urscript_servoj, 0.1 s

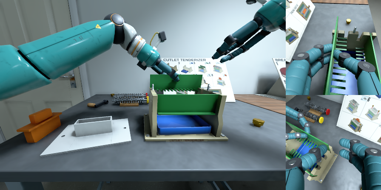R joints 62 100 -36 124 91 -45 111, 501 -267 231, 66 38 -65, 50 -87 -1, 22, tips 0 -20 146, 12 19 147, -12 19 146. L joints 74 19 -30 82 -102 72 -123, 530 -137 160, 7 -81 -58, -100 -3 -7, 0, tips 0 6 144, 12 -7 146, -12 -7 146. Torso joints 467. Base. Head -4 15. Camera 201 -6 186, 97 -6 -25, -6 -100 0
servoj([1.0741, 1.7524, -0.6250, 2.1676, 1.5873, -0.7876, 1.9445]) # right
rq_move(210) # right
set_thumb([0.000, -0.020, 0.146]) # right
set_index([0.012, 0.019, 0.147]) # right
set_middle([-0.012, 0.019, 0.146]) # right
servoj([1.2873, 0.3296, -0.5194, 1.4301, -1.7813, 1.2629, -2.1473]) # left
rq_move(255) # left
set_thumb([0.000, 0.006, 0.144]) # left
set_index([0.012, -0.007, 0.146]) # left
set_middle([-0.012, -0.007, 0.146]) # left
set_torso([0.467])
set_base([0.000, 0.000, 0.0000])
set_head([-0.0618, 0.2549])

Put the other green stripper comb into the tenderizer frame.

rq_move(209) # right
set_thumb([0.000, -0.021, 0.145]) # right
set_index([0.012, 0.019, 0.146]) # right
set_middle([-0.012, 0.018, 0.147]) # right
servoj([1.2555, 0.3262, -0.5338, 1.4275, -1.7896, 1.2390, -2.1724]) # left
set_thumb([0.000, -0.026, 0.121]) # left
set_index([0.012, 0.022, 0.128]) # left
set_middle([-0.012, 0.022, 0.128]) # left
